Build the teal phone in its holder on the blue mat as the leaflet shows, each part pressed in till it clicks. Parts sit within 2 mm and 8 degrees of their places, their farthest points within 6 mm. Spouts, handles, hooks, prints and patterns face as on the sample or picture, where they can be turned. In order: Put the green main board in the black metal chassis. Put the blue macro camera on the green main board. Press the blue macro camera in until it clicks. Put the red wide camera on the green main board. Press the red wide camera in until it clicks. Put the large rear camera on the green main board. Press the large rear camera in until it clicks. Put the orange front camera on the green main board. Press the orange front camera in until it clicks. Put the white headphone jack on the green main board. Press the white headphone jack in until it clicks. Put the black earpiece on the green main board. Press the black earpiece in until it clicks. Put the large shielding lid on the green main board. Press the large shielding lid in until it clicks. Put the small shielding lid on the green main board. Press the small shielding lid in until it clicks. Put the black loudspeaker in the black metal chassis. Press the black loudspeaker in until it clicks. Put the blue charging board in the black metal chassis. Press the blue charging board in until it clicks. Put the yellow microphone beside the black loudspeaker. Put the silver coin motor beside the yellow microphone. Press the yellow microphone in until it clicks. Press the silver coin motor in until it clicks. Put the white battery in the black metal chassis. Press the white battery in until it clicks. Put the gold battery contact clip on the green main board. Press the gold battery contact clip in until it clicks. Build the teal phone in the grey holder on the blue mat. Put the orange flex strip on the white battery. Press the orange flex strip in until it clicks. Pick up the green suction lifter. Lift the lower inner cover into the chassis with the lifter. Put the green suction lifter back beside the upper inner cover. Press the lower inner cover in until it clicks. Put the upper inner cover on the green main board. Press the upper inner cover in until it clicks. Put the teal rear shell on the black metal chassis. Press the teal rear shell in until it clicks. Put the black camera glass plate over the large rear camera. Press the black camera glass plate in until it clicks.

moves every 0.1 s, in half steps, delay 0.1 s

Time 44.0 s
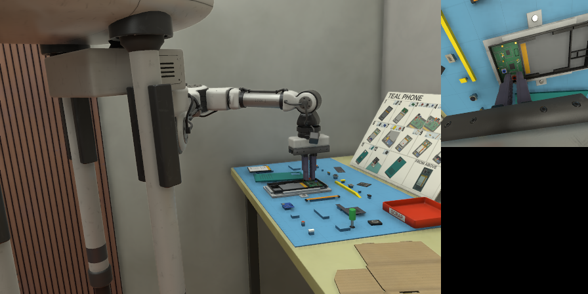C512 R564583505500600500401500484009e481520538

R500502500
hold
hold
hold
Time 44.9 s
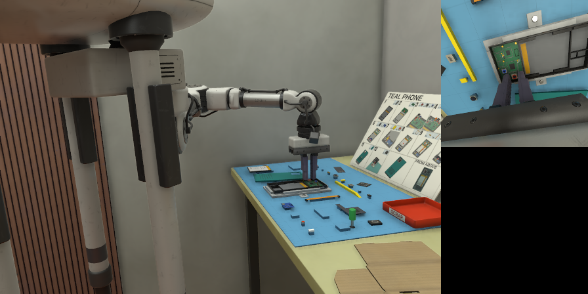C512 R564582505500600500401500484014e481520538

hold
R499498498
hold
hold
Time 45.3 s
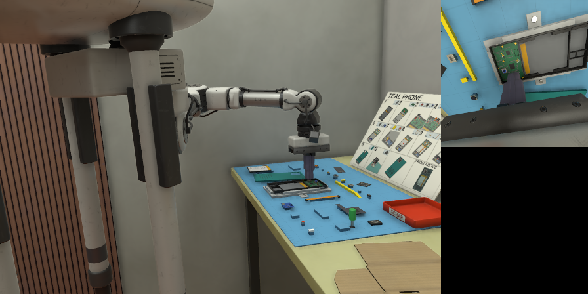C512 R564582505500600500401500484000e481520538

R500504500
R500508500
hold
hold
hold
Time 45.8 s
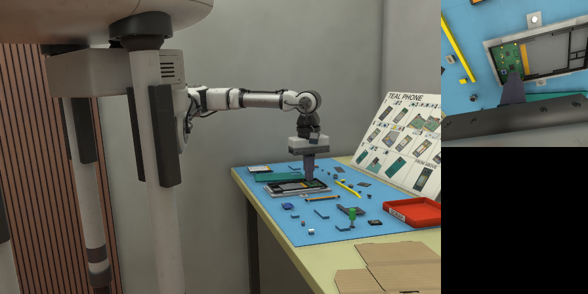C512 R564583505500600500401500484000e481520538

hold
R500516500
R500528500
R500534500
R500534502
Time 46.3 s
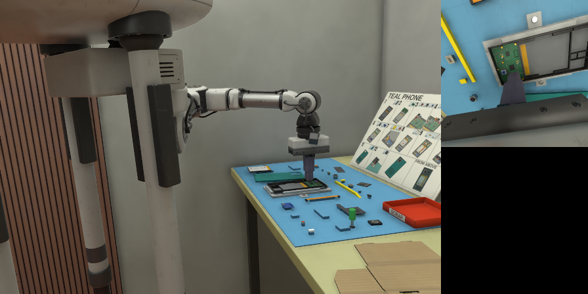C512 R564583505501600501401501484000e481521538

R500520502
R500506502e498494500
R500502500
hold
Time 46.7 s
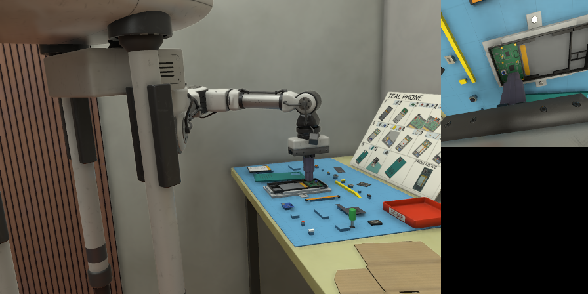C512 R564583505500600501401500484000e481520538

hold
hold
R500496500
R503488503500500500522
R523484514
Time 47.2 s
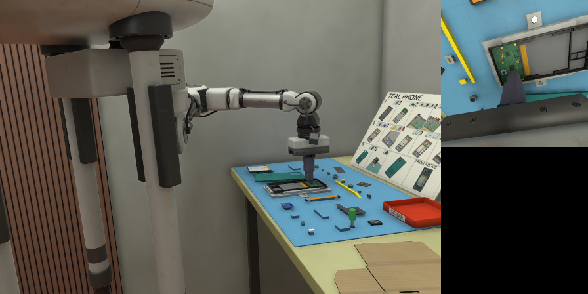C512 R564583505500600500401500484000e481520538

R549484527
R583488546e563500487
R605492559e579504481
R596494553e576500478
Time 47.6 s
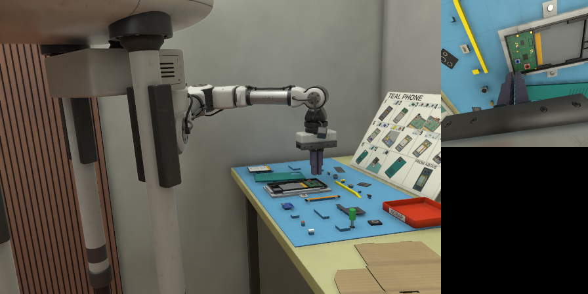C512 R573580510500600500401500484012e487519537

R569496538
R536496521
R514498510
hold
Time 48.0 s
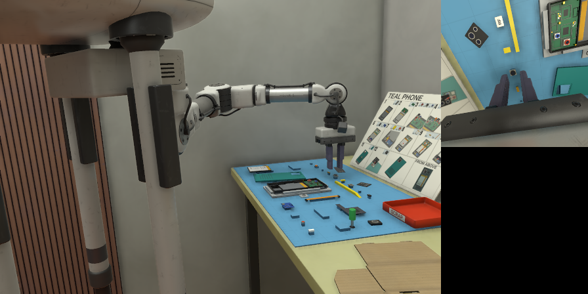C512 R588579518500600500401500484022e500520533

R500500500
R498502500
R500514500
R502526500
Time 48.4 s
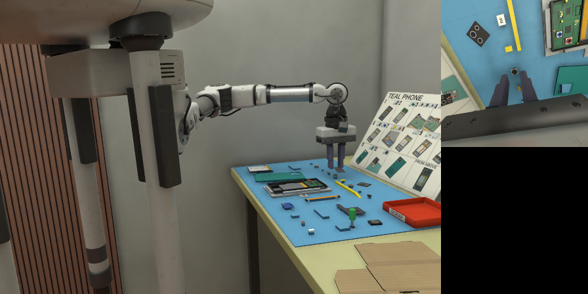C512 R588579519500600500401500484022e499520533

R502530500
R500524500500498500500
R500516500
R500512500
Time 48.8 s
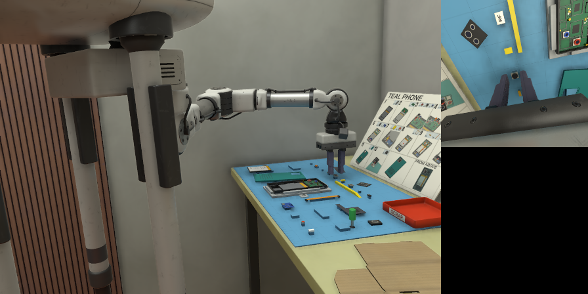C512 R589584519500600500401500483022e500523533

hold
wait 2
R500500500500500500487
hold
hold
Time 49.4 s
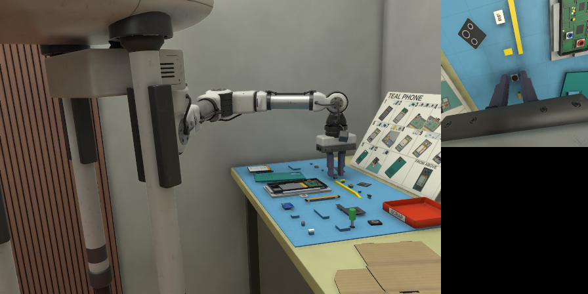C512 R589586519500600500401500483022e500524533

hold
hold
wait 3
R500484500
R498472500500498500500e496478499
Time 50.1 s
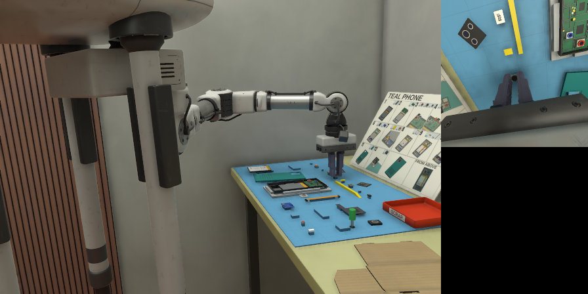C512 R589586519500600500401500483012e500523533

R493472496500484500500
R484484490500466500500
R473492483498442500500
R465494477498422500500e469486509
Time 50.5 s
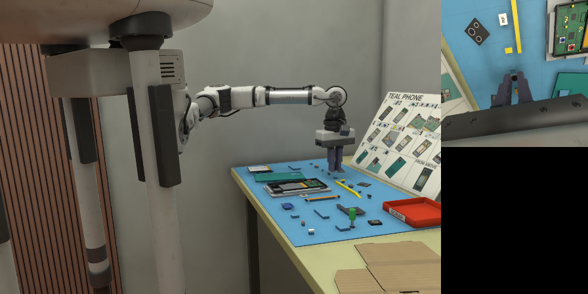C512 R586581517500600500406500467012e497520534

R459496473498412500500e471482507
R459498475500410500500e469482507
R459500475500410500500e469486507
R459502473500410500500e470482505
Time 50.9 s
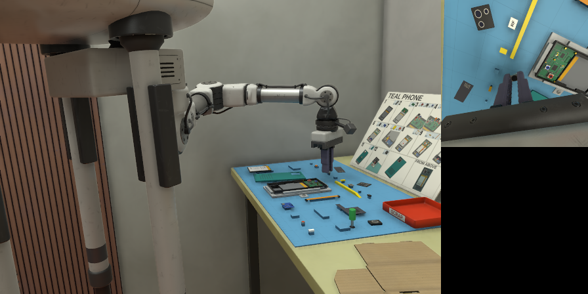C512 R579580513500600500435500424012e492517535

R459502473498408500500e472482503
R461504476498412500500e472484503
R468506481498428501500e479490503
R477506486500448502500
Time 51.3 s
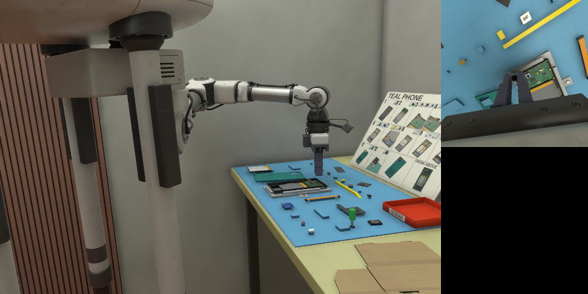C512 R570581507501600500499500400012e485514536

R488502491500472500500
hold
hold
hold
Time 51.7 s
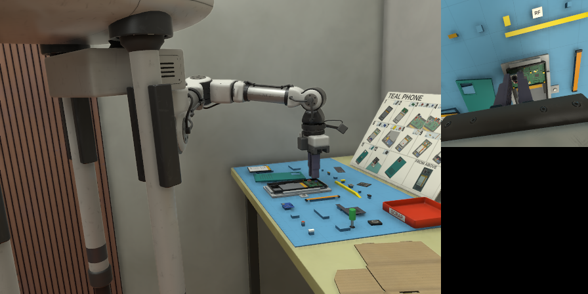C512 R568581506500600500517500401012e484513536

R500506500
R500512500500502500500
R500512500
R502508500500502500510
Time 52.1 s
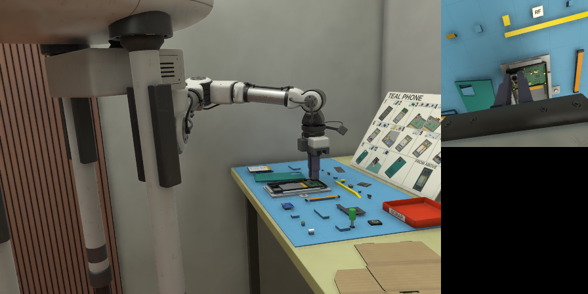C512 R568583506500600500516500401012e484514536

R500504500500500500505
hold
R500500502
hold
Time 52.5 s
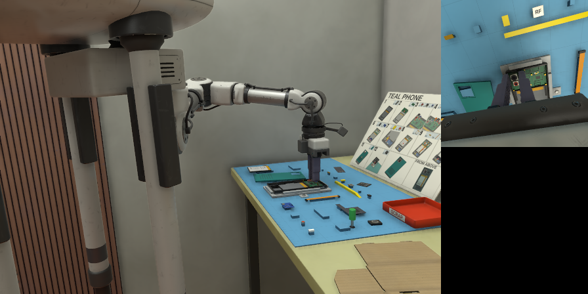C512 R568583506500600500516500401017e484514536

R500496500
R500492500
R500492500
R500496500500500500483
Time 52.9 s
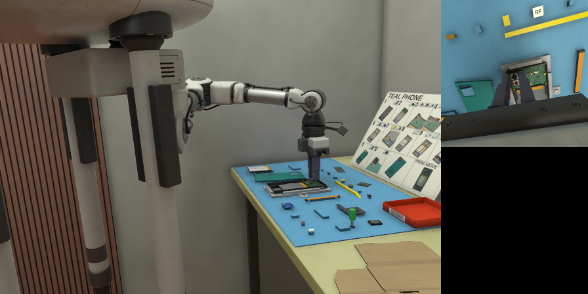C512 R568582506500600500516500401017e484514536

hold
hold
hold
R501500502500498500500
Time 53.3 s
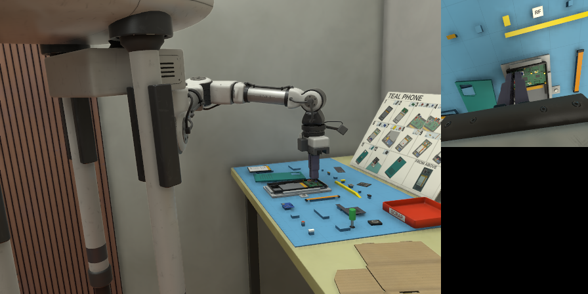C512 R568582506500600500516500401000e484514536

R501504502
R500508500
hold
hold
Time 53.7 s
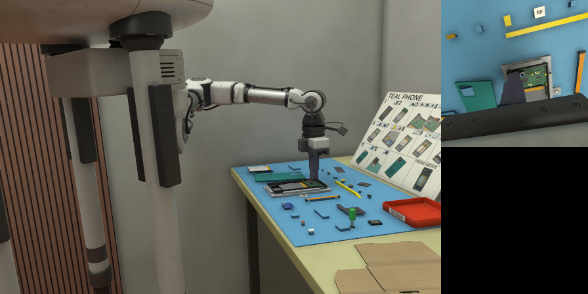C512 R568583506500600500517500401000e484514536

hold
R500516500
R500528500
R500534500e504510501
R500534500
R500520500
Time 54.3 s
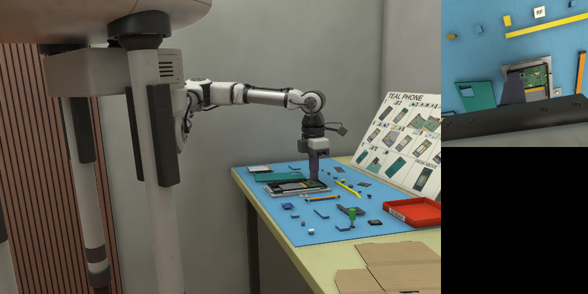C512 R568583506501600500517500401000e484515536

R500506500
R500502500
hold
hold
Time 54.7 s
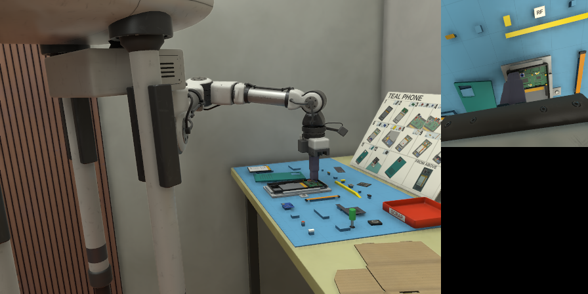C512 R568583506500600500517500401000e484514536

R500496500
R501490504500500500516
R505484522500494500500
R512484544500488500500
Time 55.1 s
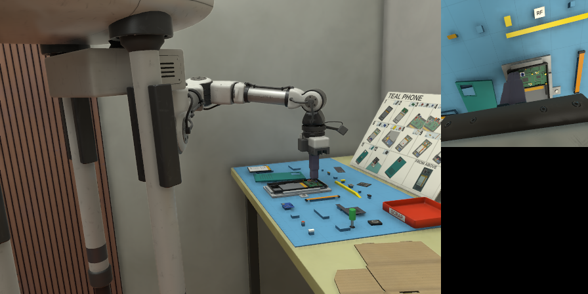C512 R569581507500600500518500402000e484514536

R522486576500480500500e498496500
R530490600500472500500e504498499
R533494616500468500500e511504499
R533498616500468500500e517510498
